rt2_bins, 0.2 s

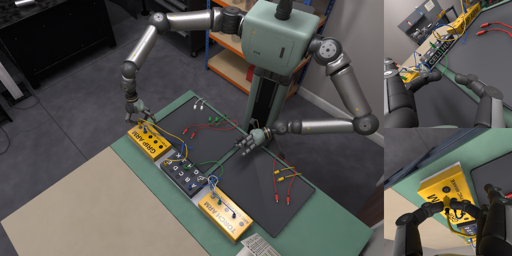R 622 -443 89, 16 22 -96, -79 61 1, 8, tips 0 -15 128, 23 77 145, 0 10 131, -23 78 145. L 483 33 81, 69 -67 -27, -65 -42 -63, 23, tips 0 21 129, 23 -101 130, 0 -19 131, -23 -102 129. Base. Camera 1237 267 1271, -50 -32 -81, -52 85 -1

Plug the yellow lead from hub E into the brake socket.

0 126 127 125 126 133 128 255 128 128 128 128 128 128 128 128 128 128 128 128 128 128 128 128 128 128 208 128 128 128 128 128 128 128 128 128 128 128 128 128 128 128
